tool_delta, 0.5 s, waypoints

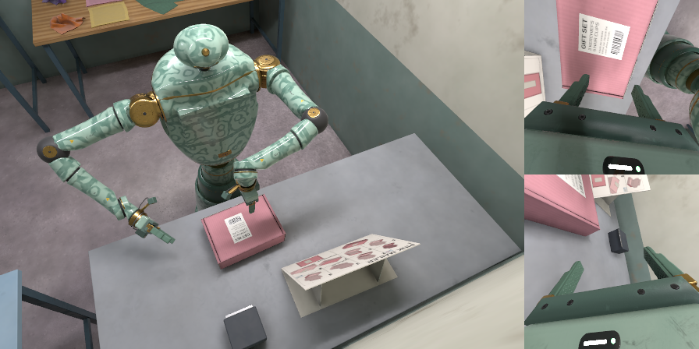R -329 1076 418, 83 30 -46, 15 -93 -34, 108. L -47 1045 562, -1 100 -1, -41 0 91, 77. Base. Camera 2039, 1 84 55, 100 -1 0

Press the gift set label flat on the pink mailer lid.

R500500500500500500500 L409495462499500500525
